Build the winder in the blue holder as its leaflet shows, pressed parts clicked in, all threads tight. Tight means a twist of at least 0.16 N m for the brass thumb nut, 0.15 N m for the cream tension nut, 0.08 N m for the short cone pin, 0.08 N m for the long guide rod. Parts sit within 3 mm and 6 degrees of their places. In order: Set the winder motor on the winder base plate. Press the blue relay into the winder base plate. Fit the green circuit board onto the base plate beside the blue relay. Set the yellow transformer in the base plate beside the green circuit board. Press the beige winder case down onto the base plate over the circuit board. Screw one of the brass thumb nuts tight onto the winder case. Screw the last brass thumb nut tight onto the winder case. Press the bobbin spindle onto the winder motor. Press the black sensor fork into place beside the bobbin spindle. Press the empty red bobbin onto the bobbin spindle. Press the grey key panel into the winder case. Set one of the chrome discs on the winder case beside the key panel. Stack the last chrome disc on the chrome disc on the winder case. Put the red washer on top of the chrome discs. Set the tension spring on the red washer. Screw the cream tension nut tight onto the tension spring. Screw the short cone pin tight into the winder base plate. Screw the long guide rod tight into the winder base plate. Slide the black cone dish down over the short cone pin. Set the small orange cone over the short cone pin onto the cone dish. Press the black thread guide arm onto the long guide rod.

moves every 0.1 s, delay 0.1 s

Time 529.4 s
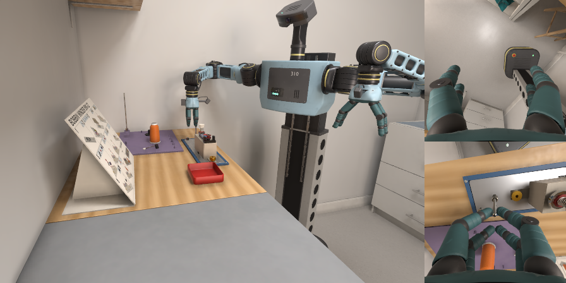C517 R482574571500600500518500402006t517488631i519510631m481508630r481491630e509511643 L622546449500600500429500571112t519566631i519434631m481434631r481566631e693514466

Rt501492500i500510500m500510501r500490501
Rt501497500i500504500m500506501
hold
Rt500501500m500502500
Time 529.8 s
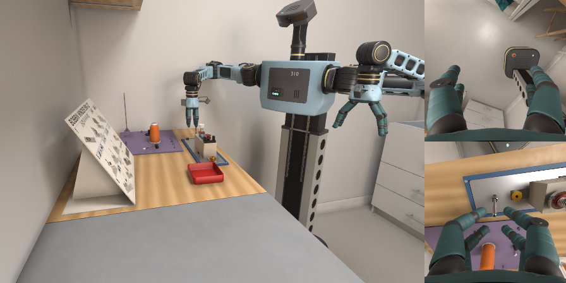C517 R482574571500600500519500402027t518478631i519521631m481519631r481480631e509511642 L622547448500600500429500571112t519566631i519434631m481434631r481566631e693514466

R502500499500487500500r500499500
R503500495500464500500
R505500492500442500500
R507499492500430500500
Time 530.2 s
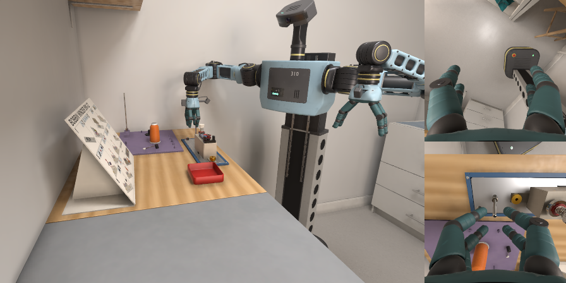C517 R482574570500600500539500408026t518479631i519521631m481521631r481479631e508511642 L622546448500600500429500571112t519566631i519434631m481434631r481566631e693514466

R509499493500426500500e497505497 Le500499500
R512500495500424500500
R512500497500424500500
R513499500500424500500
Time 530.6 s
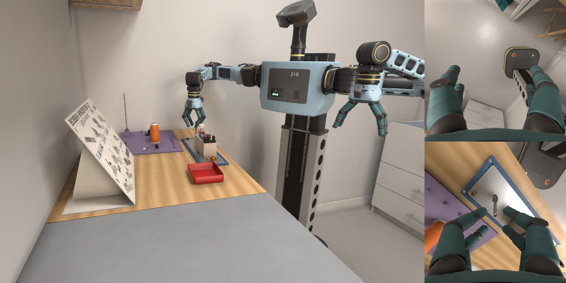C517 R485574568500600500594500467026t518479631i519521631m481521631r481479631e507513641 L622547448500600500429500571112t519566631i519434631m481434631r481566631e693514466

R512499503500424500500
R512499505500424500500
R510499507495430497500e509497510
R506498508489442490500e513497513 Le500501500
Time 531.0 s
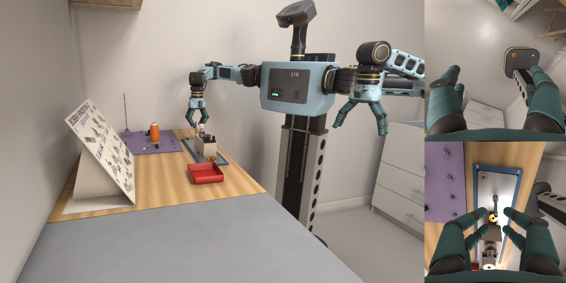C517 R489574568500600500586500550026t518479631i519521631m481521631r481479631e508512641 L622546448500600500429500571112t519566631i519434631m481434631r481566631e693514466

R502496508485453482500
R500496508484459477500
R498496507486462474500
R496496506489462472500
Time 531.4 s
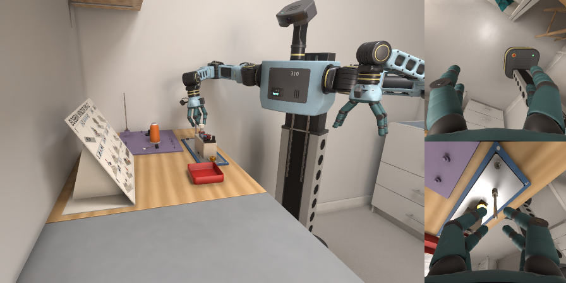C517 R490573570522597490546499589026t518479631i519521631m481521631r481479631e511511645 L623546449500600500429500571112t519566631i519434631m481434631r481566631e693514466

R495497504493462471500
R495497503496462470500
R496506502498468475500
R498522501499480484500
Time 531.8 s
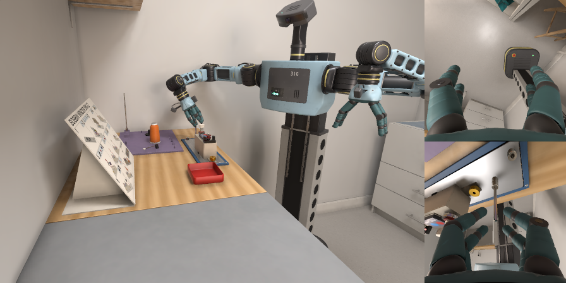C517 R489572572555583498505499600026t518479631i519521631m481521631r481479631e504514637 L622546449500600500429500571112t519566631i519434631m481434631r481566631e693514466

R500537501
R502546501
R502541502
R501529501
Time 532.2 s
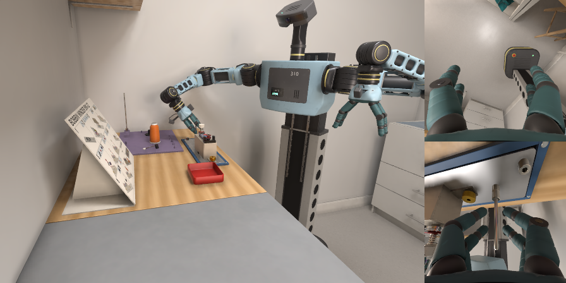C517 R489583572564577505493500600026t518479631i519521631m481521631r481479631e498519630 L622546449500600500429500571112t519566631i519434631m481434631r481566631e693514466

R500516501
hold
R501502501500500501500
hold
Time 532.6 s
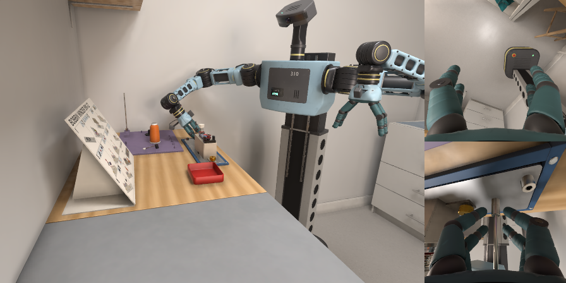C517 R489589572563577505493500600026t518479631i519521631m481521631r481479631e497521628 L622546448500600500429500571112t519566631i519434631m481434631r481566631e693514466

hold
R500499500
hold
hold
hold
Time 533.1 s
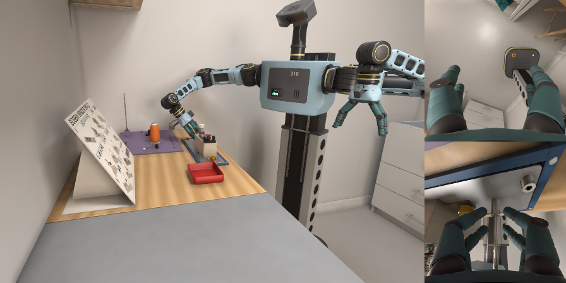C517 R489589572563578505493500600026t518479631i519521631m481521631r481479631e497521628 L622546448500600500429500571112t519566631i519434631m481434631r481566631e693514466

R501500501
Rt500504500i500495500m500495500r500505500
hold
Rt500504500m500495500r500505500
Rt500504500i500495500m500495500r500505500
Rt500504500i500495500m500495500r500505500
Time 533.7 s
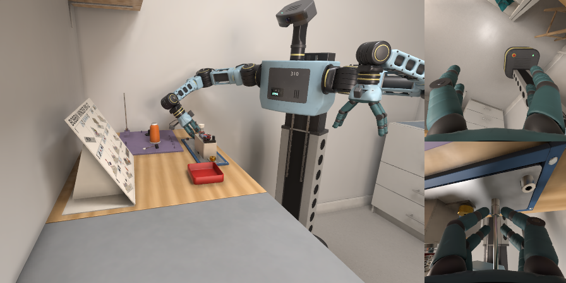C517 R489589572563578505493500600017t518483631i519516631m481516631r481484631e497521628 L622546448500600500429500571112t519566631i519434631m481434631r481566631e693514466

Rt500504500m500495500r500505500
Rt500504500i500501500m500495500r500505500
Rt500499500i500501500m500495500r500505500
Rt500499500m500495500r500505500
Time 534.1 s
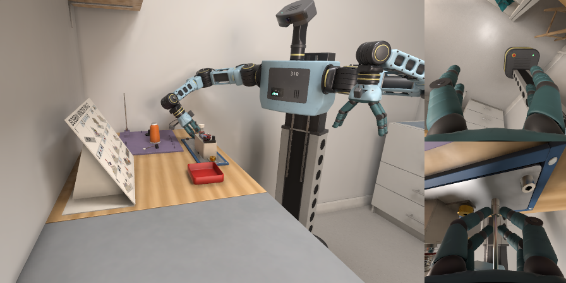C517 R489589572563578505493500600012t518487631i519515631m481510631r481490631e497521628 L622546448500600500429500571112t519566631i519434631m481434631r481566631e693514466

Rm500495500r500505500
Rt500504499i500494498m500496498r500504498
Rt500512495i500483493m500486492r500514492
Rt500518491i500473486m500477485r500524485
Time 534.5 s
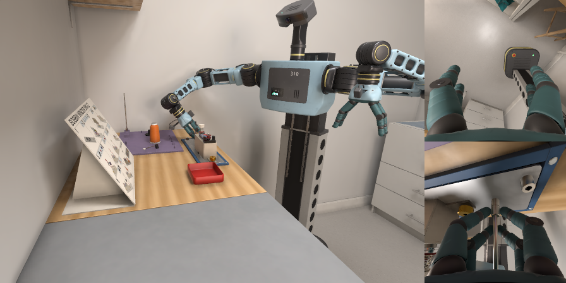C517 R489589572563578505493500600011t518487631i519514631m481507631r481493631e497521628 L622546449500600500429500571112t519566631i519434631m481434631r481566631e693514466

Rt500519491i500472485m500475484r500525484
R500499501500501500500
R500499501500507500500
R500499501500515501500t500517492
R501499500500521501500
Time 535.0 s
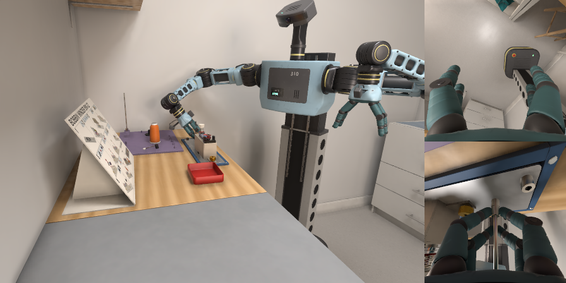C517 R489589572563577502496500600008t518488630i519513631m481505630r481495630e497521628 L622546448500600500429500571112t519566631i519434631m481434631r481566631e693514466

R501499500500524500500
R500499500500525500500
R500499500500525500500
R500499500500525500500
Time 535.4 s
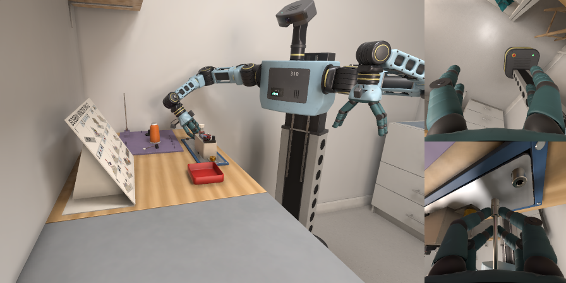C517 R489590572561578486522500598008t518488630i519512630m481505630r481495630e501519633 L622546449500600500429500571112t519566631i519434631m481434631r481566631e693514466

R500499500500525500500
R500499500500525500500
R500499499500524500500
R500499500500517500500
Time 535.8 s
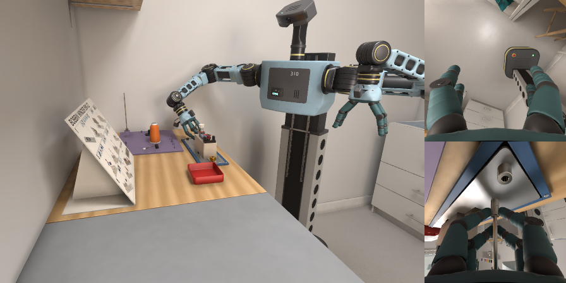C517 R489590571555578470548499588008t518488631i519512630m481505630r481495630e505515639 L622546449500600500429500571112t519566631i519434631m481434631r481566631e693514466

hold
Rt501519491
hold
hold
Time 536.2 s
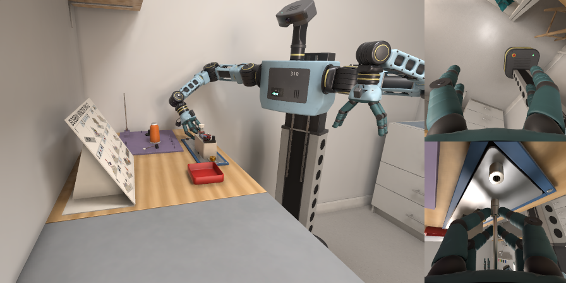C517 R489590571552578464558499582008t518488631i519512630m481505630r481495630e507513641 L622546449500600500429500571112t519566631i519434631m481434631r481566631e693514466

Rt501510496i500487494m500487493r500513493
Rt500499500i500499500m500501500r500501500
Rt500498500i500502500m500502500r500498500
R501499500t500496500i500504500m500504500r500496500
Rt500492500i500509500m500511500r500487500
R501499500t501492500i500510500m500512501
Rt501496500i500505501r500490501
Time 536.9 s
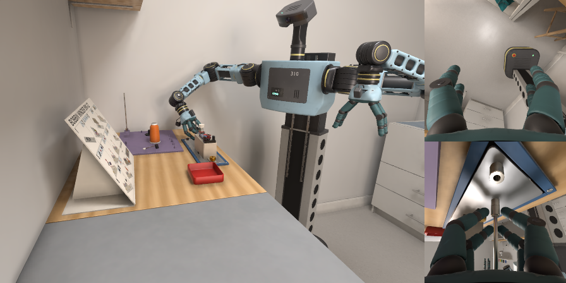C517 R489589571552578464558499582022t518481631i519519631m481513630r481487630e507513641 L622546448500600500429500571112t519566631i519434631m481434631r481566631e693514466

Ri500501500
Rm500503500r500497500
Ri500499500r500498500
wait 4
R501500500
hold
hold
R494495505499501501500
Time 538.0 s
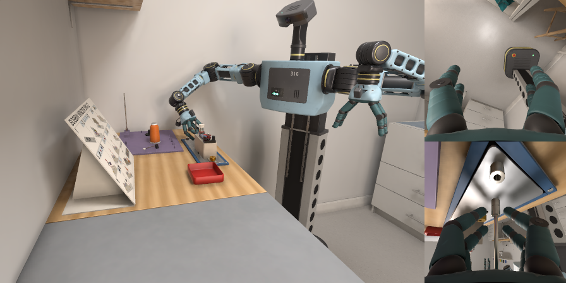C517 R489589571552578464558499582027t519478631i519521631m481521631r481479631e507513641 L622546448500600500429500571112t519566631i519434631m481434631r481566631e693514466

R486490510
R479484516
R476482517
R478483516
